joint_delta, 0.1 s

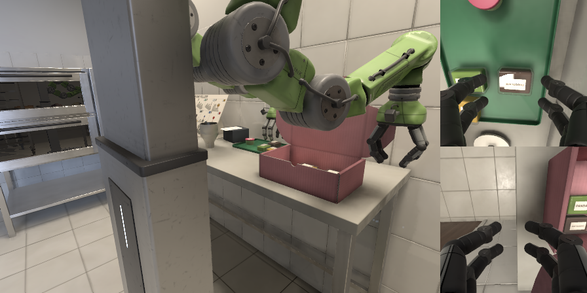R joints 14 -37 85 65 123 145 18, 424 -281 118, 4 0 -100, 0 100 0, 32, tips 18 -24 146, 18 24 146, -18 24 147, -18 -24 146. L joints 7 45 15 32 42 -120 -147, 650 262 59, -7 -4 -100, 100 -2 -7, 76, tips 18 46 147, 18 -46 147, -18 -46 146, -18 46 147. Torso joints 705. Base. Camera -269 -425 315, 61 75 -26, 77 -64 -4

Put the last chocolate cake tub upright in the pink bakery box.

R500501500499500500500500t500500500i500500500m500500500r500500500 L499517475491484527485496t500497500i500503500m500503500r500497500 B500500500
